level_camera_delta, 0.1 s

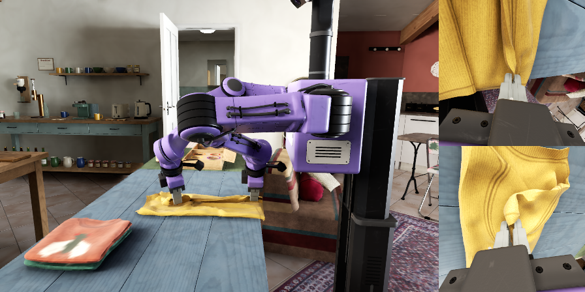R -143 361 941, 3 91 42, -35 -38 86, 9. L 125 369 985, 4 89 46, 8 -46 88, 3. Base. Camera 1197, 0 19 98, 100 0 0

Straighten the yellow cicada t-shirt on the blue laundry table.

R500500500500500500509 L500501500500500500514 B500500500
